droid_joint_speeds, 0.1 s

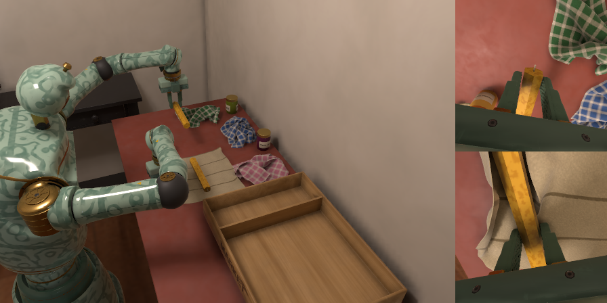R joints 111 19 -98 109 -118 101 -39, 451 -31 17, 1 -1 -100, 99 13 1, 27. L joints 117 50 -88 82 141 -127 -12, 585 332 133, 0 0 -100, 100 0 0, 27. Torso joints 197. Base. Camera 308 -1020 906, 28 75 -60, 93 -36 -1

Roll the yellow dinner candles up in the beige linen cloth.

[0.05, 0.00, 0.02, -0.04, 0.05, 0.03, -0.06, 0.80, 0.00, 0.00, 0.00, 0.00, 0.00, 0.00, 0.00, 0.81, 0.000, 0.000, 0.000, 0.00]
